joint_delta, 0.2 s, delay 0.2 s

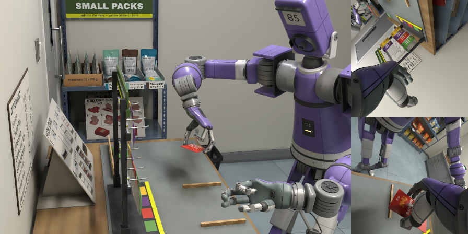R joints 101 71 -83 115 107 -64 -81, 428 -209 160, 38 -2 -93, -37 91 -17, 64, tips 15 8 124, 23 87 125, 6 88 125, -10 41 63. L joints 91 39 -71 42 -3 43 -23, 766 268 252, 99 -11 11, 10 99 11, 40, tips 15 -19 125, 24 -74 125, 7 -74 125, -10 -40 66. Torso joints 469. Base. Camera 1473 853 757, -63 -71 -31, -75 66 2

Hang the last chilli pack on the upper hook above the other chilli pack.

R529458520523359580707497t500502500i500499500m500500500r500500500 L500499500499500501500501t499500500i500500500m500500500r500500500 B500500500
